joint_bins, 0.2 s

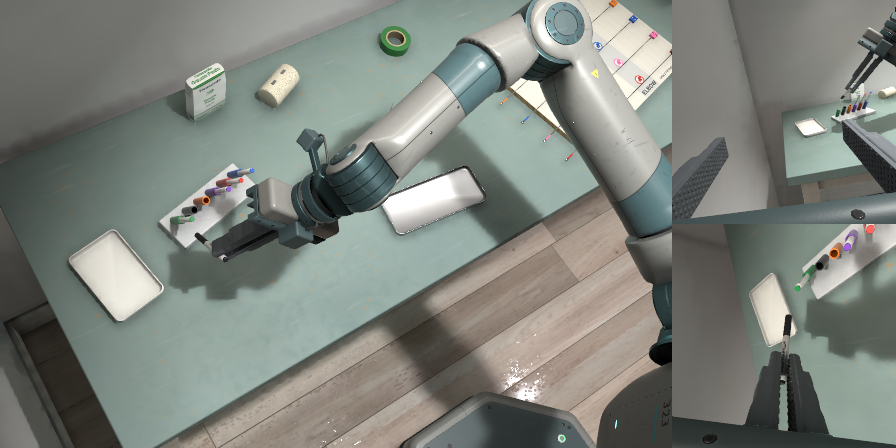R joints 116 41 -111 104 -102 52 143, 747 -167 163, 60 22 -77, -73 -23 -64, 8. L joints 26 39 12 124 -96 64 -16, 616 278 227, 69 -72 -9, -72 -69 -4, 128. Torso joints 548. Camera 645 231 1133, -4 -45 -89, -97 -21 15

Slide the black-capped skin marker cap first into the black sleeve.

115 145 138 111 167 112 115 0 128 128 128 128 128 128 128 255 128
